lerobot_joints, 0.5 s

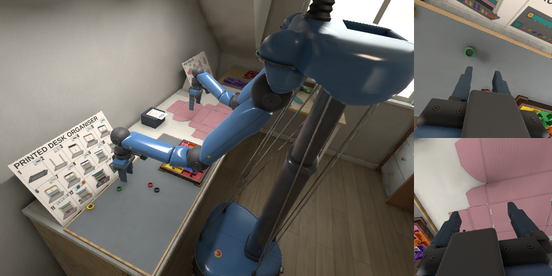R joints 16 23 86 0 -110 -16, 551 -351 139, 0 0 -100, 0 -100 0, 94. L joints 11 24 76 0 -100 -1, 569 309 83, 0 0 -100, 18 -98 0, 42. Torso joints 745. Base. Camera 51 830 869, 24 -75 -61, -91 -39 12
{"right_j1.pos": 16.1, "right_j2.pos": 23.4, "right_j3.pos": 86.2, "right_j4.pos": 0.1, "right_j5.pos": -109.6, "right_j6.pos": -16.1, "right_grip.pos": 100, "left_j1.pos": 10.9, "left_j2.pos": 23.6, "left_j3.pos": 75.8, "left_j4.pos": 0.1, "left_j5.pos": -99.7, "left_j6.pos": -0.8, "left_grip.pos": 45, "t1.pos": 745.0, "forward.pos": 0.0, "left.pos": 0.0, "turn_left.pos": 0.0}

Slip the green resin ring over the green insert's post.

{"right_j1.pos": 16.1, "right_j2.pos": 23.4, "right_j3.pos": 86.2, "right_j4.pos": 0.1, "right_j5.pos": -109.6, "right_j6.pos": -16.1, "right_grip.pos": 100, "left_j1.pos": 14.6, "left_j2.pos": 28.5, "left_j3.pos": 64.8, "left_j4.pos": -0.1, "left_j5.pos": -93.3, "left_j6.pos": -4.5, "left_grip.pos": 45, "t1.pos": 745.1, "forward.pos": 0.0, "left.pos": -0.1, "turn_left.pos": 0.0}
